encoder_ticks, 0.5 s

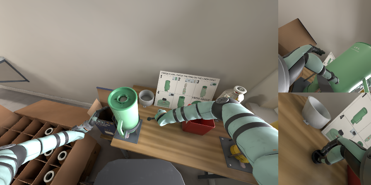R joints 65 33 -107 84 41 -70 140, 474 -147 31, 0 0 -100, 96 -27 0, 13, tips 12 27 105, 18 52 105, 3 52 105. L joints 27 50 -72 68 14 80 92, 413 207 183, -4 -95 31, -100 3 -5, 81, tips 13 11 103, 17 -85 105, 3 -90 105. Torso joints 309. Base. Head 0 45. Camera 106 1 736, 66 0 -75, 0 -100 0
2788,2419,826,3003,2518,1255,3642,13,12,27,105,18,52,105,3,52,105,2353,2614,1231,2817,2210,2959,3100,81,13,11,103,17,-85,105,3,-90,105,309,0,0,2048,2049,2561

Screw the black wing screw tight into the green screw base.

2775,2407,827,2977,2506,1269,3637,13,12,27,105,18,52,105,3,52,105,2354,2614,1230,2816,2210,2958,3101,81,13,10,103,18,-89,104,3,-91,105,309,0,0,2048,2049,2560
